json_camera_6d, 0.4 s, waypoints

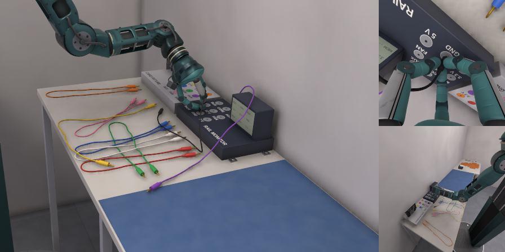R 33 -66 1490, 35 82 44, -49 -24 84, 7, tips 0 -11 152, 10 6 150, -11 6 152. Base. Camera 677, 6 -89 -45
{"arm": {"position": [0.033, -0.066, 1.490], "rotation": [-0.799, 0.511, -0.317, -0.487, -0.242, 0.839], "gripper": 0.007, "thumb": [0.000, -0.011, 0.152], "index": [0.010, 0.006, 0.150], "middle": [-0.011, 0.006, 0.152]}, "base": [0.000, 0.000, 0.000]}

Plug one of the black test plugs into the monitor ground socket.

{"arm": {"position": [0.033, -0.054, 1.496], "rotation": [-0.799, 0.510, -0.318, -0.488, -0.242, 0.838], "gripper": 0.000, "thumb": [0.000, 0.004, 0.144], "index": [-0.006, -0.004, 0.140], "middle": [0.009, -0.005, 0.140]}, "base": [0.000, 0.000, 0.000]}
